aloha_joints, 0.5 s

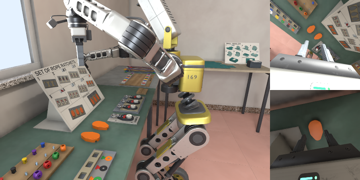R joints 96 18 -106 50 -76 83 -148, 595 -165 47, 0 0 -100, -2 -100 0, 62. L joints 143 56 -112 90 -61 113 60, 390 330 313, 0 0 -100, 44 -90 0, 44. Torso joints 286. Base. Camera 104 984 425, 12 -94 -31, -99 -12 0
[2.501, 0.986, -1.958, 1.571, -1.069, 1.976, 1.041, 0.40, 1.678, 0.306, -1.851, 0.869, -1.333, 1.453, -2.585, 0.56, 0.286, 0.000, 0.000, 0.000]

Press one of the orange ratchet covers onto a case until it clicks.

[2.501, 0.986, -1.958, 1.571, -1.069, 1.976, 1.041, 0.40, 1.660, 0.307, -1.853, 0.858, -1.339, 1.438, -2.596, 0.56, 0.286, 0.000, 0.000, 0.000]
